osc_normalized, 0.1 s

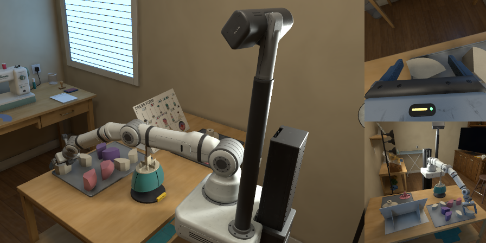R 943 52 51, 65 -10 -76, -23 -97 -7, 107. Base. Camera -305 964 977, 46 -78 -42, -86 -52 4

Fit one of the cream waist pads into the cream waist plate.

[0.001, 0.000, -0.003, 0.000, 0.000, 0.000, -0.82, 0.000, 0.000, 0.000]
